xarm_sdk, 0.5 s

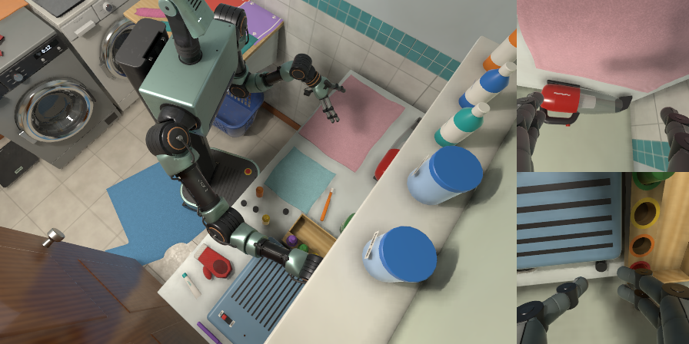R 631 -445 974, 25 -5 -97, 37 93 5, 32, tips 0 -25 146, 12 24 146, -12 24 147. L 520 239 1017, 77 0 -64, -1 100 0, 126, tips 0 75 145, 12 -74 147, -12 -74 147. Base. Camera 444 -526 2033, -12 35 -93, 94 33 0
right.set_servo_cartesian([631.1, -445.2, 973.6, 177.2, 14.4, 157.5])
right.set_gripper_position(216)
right.move_thumb(0.0, -25.2, 145.7)
right.move_index(11.5, 23.9, 146.4)
right.move_middle(-11.5, 24.0, 146.7)
left.set_servo_cartesian([519.8, 239.0, 1016.8, -180.0, 49.9, -179.7])
left.set_gripper_position(850)
left.move_thumb(0.0, 75.1, 145.5)
left.move_index(11.5, -74.1, 146.5)
left.move_middle(-11.5, -74.1, 146.5)
base.move(0.0, 0.0, 0.0)

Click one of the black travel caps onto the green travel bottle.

right.set_servo_cartesian([664.8, -463.9, 935.7, 176.3, 10.1, 160.0])
right.move_thumb(0.0, -24.4, 145.6)
right.move_index(11.5, 24.0, 146.4)
right.move_middle(-11.5, 23.3, 146.5)
left.set_servo_cartesian([519.8, 239.3, 1016.6, -180.0, 49.9, -179.7])
base.move(-0.1, 0.0, 0.0)
